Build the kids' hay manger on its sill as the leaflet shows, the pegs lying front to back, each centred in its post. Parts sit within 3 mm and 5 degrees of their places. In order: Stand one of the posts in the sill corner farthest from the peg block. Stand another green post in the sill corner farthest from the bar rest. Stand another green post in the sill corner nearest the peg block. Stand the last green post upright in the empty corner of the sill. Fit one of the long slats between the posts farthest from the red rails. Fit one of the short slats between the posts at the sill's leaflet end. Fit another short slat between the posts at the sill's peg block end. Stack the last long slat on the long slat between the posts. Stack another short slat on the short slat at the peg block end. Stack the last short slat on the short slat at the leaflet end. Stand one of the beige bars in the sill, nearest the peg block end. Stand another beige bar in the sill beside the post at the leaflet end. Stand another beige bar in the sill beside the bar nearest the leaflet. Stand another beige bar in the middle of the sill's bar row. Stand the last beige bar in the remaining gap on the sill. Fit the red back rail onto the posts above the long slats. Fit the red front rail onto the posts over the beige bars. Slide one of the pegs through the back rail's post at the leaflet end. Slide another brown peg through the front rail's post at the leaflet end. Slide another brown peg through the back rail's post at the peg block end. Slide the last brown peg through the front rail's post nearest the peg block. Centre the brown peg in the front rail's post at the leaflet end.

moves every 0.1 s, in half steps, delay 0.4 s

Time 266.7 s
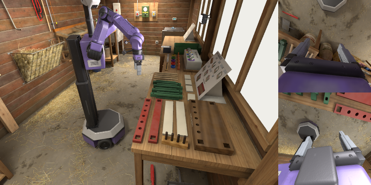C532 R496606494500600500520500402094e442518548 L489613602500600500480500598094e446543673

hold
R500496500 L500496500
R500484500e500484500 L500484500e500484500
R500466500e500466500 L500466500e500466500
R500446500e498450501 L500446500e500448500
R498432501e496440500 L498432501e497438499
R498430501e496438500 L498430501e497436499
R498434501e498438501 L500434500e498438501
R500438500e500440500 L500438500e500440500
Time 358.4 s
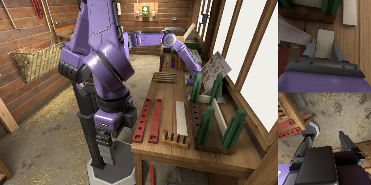C532 R487580316500600500467500406094e468491390 L598656485483579441404500528055e549553511

L499442498
L499424498
L500420500
L500438500
hold
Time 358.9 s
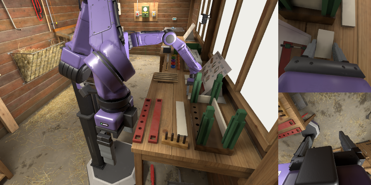C532 R488580316500600500467500406094e468491390 L599652485483579441404501528055e549549510

hold
hold
hold
hold
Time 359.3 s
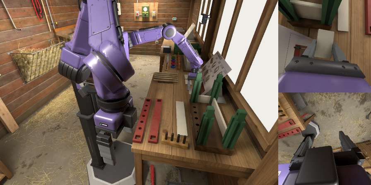C532 R487580316500600500467500406094e468491390 L598642485483579441404501528055e548540510

L475482507
L448462512498498501500
L416434513495496498500
L396410507488494497500e444372527
L388392488481490491500e428364534
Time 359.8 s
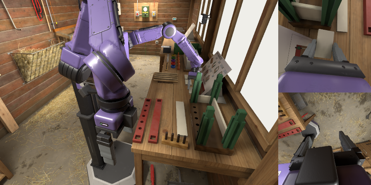C532 R488580316500600500467500406094e468491390 L599641485483579441404500528055e548540510

L392382469474486490500e415370540
L406380441471476493500
L425382419469466503500
L447388399464456513500
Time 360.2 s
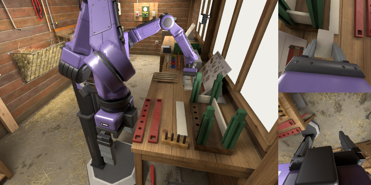C532 R488580316500600500467500406094e468491390 L587632487486577438403503525055e543527513

L465396386462450523500e437446530
L483406376461448530500
L495416373461448537500
L506424370459448540500
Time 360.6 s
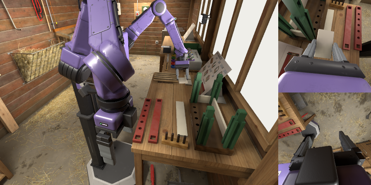C532 R487580316500600500467500406094e468491390 L573612477499566425401508508055e527505520

L514432367458450543500e503510523
L522438366457452545500e520522515
L525444364456454548500e534532507
L532448364454458549500e546542500
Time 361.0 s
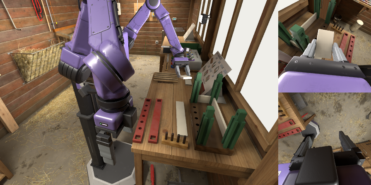C532 R487580316500600500467500406094e468491390 L571598457512550414402490481055e521501524

L534454363454460549500e555550487
L536460364452464550500e561556471
L538464363451466552500e564560457
L540470362449468553500e565566443
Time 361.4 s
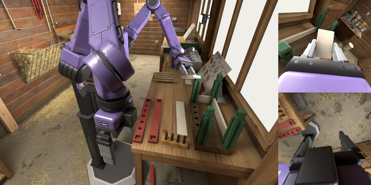C532 R487580316500600500467500406094e468491390 L574589437523534409416461464055e525505525

L542474361449472553500e562572431
L542480361449474553500
L540486362448478556500
L537496361449482557500
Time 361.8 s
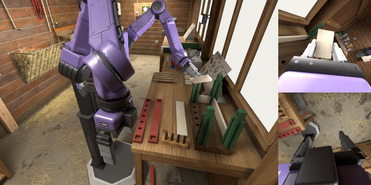C532 R487580316500600500467500406094e468491390 L579583416533519407437431464055e534513519

L534504365451486559500
L528514376459490555500
L522522392467494549500e516580417
L513526416476496541500
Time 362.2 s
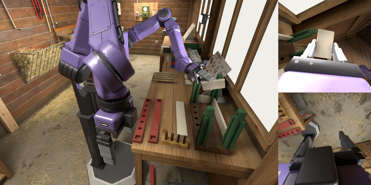C532 R487580316500600500467500406094e468491390 L585581395540505409464409479055e543526508

L508524438483498531500
L503518462489498520500
L500512480494500511500
hold
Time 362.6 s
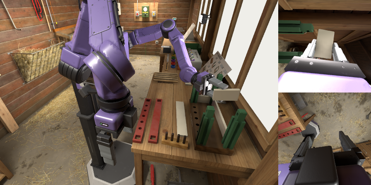C532 R488580316500600500467500406094e468491390 L589583379543500410488401495055e546536498

hold
L500500500
hold
hold
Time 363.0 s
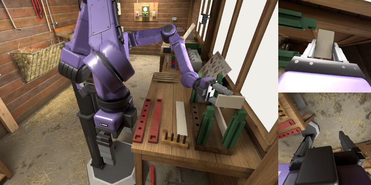C532 R487580316500600500467500406094e468491390 L589586372544499410500400501055e546543491

L500500500502498499500
L500504500
L498512501502496499500
L498522501
L498534501
L500542500
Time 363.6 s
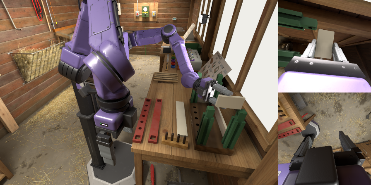C532 R487580316500600500467500406094e468491390 L589586372544499410500400500055e546543491

L500548500
L501550502
L501546502
L500540500
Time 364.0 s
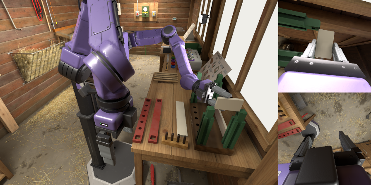C532 R487580316500600500467500406094e468491390 L589589372545500411499400500055e547544490

L500536500
L500532500
L498536501
L500542500
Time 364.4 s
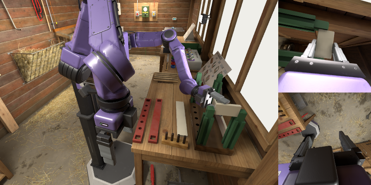C532 R488580316500600500467500406094e468491390 L589597372545500411500400500055e547550489

L498560501e495538485
L498576501e492548477
L500588500e489558474
L500592500
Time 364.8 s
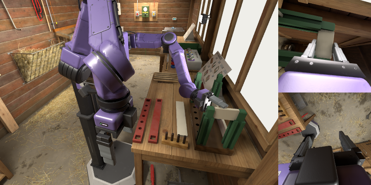C532 R487580316500600500467500406094e468491390 L589602372545500411499400500055e547553488

L500596500
L498596501
L498596501
L498592501
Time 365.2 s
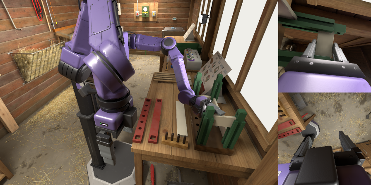C532 R487580316500600500467500406094e468491390 L589615372545500411499400500055e546562484

L498570501
L498544501
hold
L500508500
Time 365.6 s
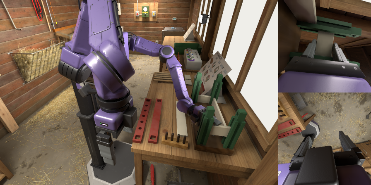C532 R487580316500600500467500406094e468491390 L589629372545500411499400500055e542574480

hold
hold
hold
L502504499503500503510
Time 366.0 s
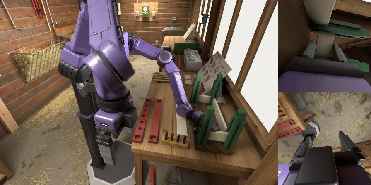C532 R488580316500600500467500406094e468491390 L589635372545500411499400500055e540579479

L501506497508500503506
L502512495514502507500
L502514495519502509500
L504516494520500511500
L503514497519500509500
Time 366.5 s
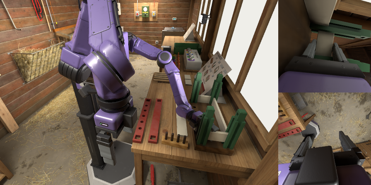C532 R487580316500600500467500406094e468491390 L589635372545500411500400499056e540579479

L499510503
L494506511508500503500
L490502522e511478515
L484498533
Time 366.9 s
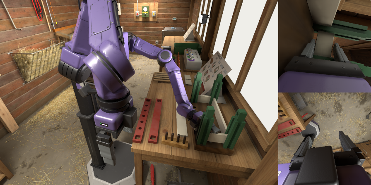C532 R487580316500600500467500406094e468491390 L590637371544511411504401490061e541575478

L476480550
L468464566501500497500
L470454581509504481500
L475456587521508463507
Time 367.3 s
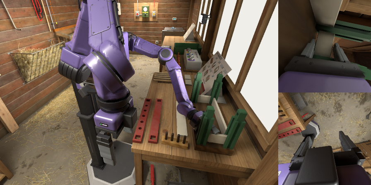C532 R487580316500600500467500406094e468491390 L589638373544516412506401485061e542572479

L482468582541516454500
L485482574558522457500e504380520
L486496567570528465500e490364491
L486504563578532474500e476360476
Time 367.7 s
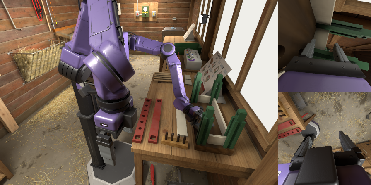C532 R487580316500600500467500406094e468491390 L585634383545516412502401483061e547563489

L487510560581538480500e467372471
L487512560580540484500
L485514559579544487500
L485516559578548490500
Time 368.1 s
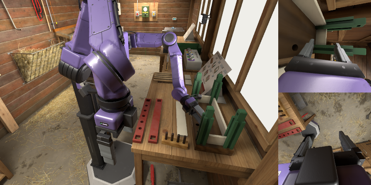C532 R488580316500600500467500406094e468491390 L582631394540531414478412458068e547545491

L486516558575550491500e527532597
L494512562572554490500
L495510563567558493500
L486508563563564499500
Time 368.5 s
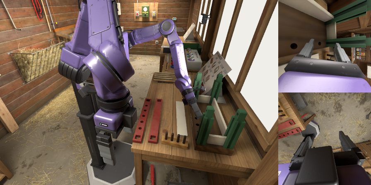C532 R487580316500600500467500406094e468491390 L579633402526562426460437434068e543532490

L478512560558570503500
L473512558554574503500
L473514558540578496500
L474514560523582488500
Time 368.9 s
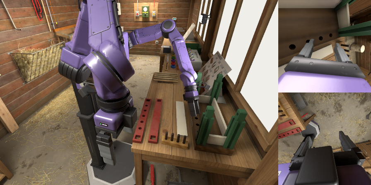C532 R488580316500600500467500406094e468491390 L578635411512585449438466430068e547539503

L472516560510584483500
L471516559502586479500e499492542
L469518553497580479500
L469516544496570482500
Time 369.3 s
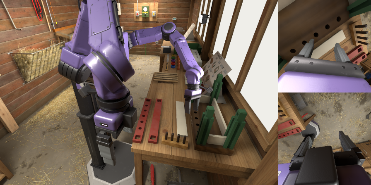C532 R487580316500600500467500406094e468491390 L575637419498595469417482447068e548541502

L470514537498558486500
L475510528497546488500
L482508519499530492500
hold
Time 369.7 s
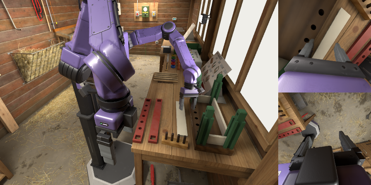C532 R488580316500600500467500406094e468491390 L570640429496596474400493493068e548540509

hold
hold
L498500501
hold
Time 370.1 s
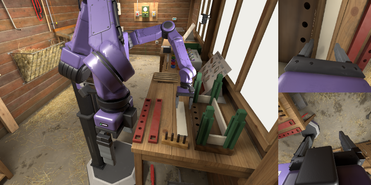C532 R487580316500600500467500406094e468491390 L566641433496596474401500517068e547540512

L498502501
L498520496
L496544491501500502500
L496564486
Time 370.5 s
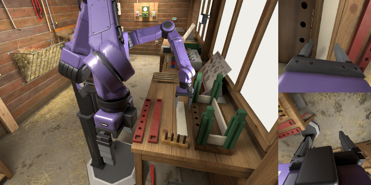C532 R487580316500600500467500406094e468491390 L566642433496596474402500518068e547540513

L496574486
L499568487
L499556492
L499538494
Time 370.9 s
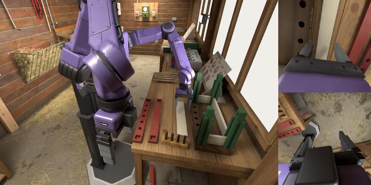C532 R487580316500600500467500406094e468491390 L565646432495597474402500518068e548543510

L498524496
hold
L500506500500502500480
hold
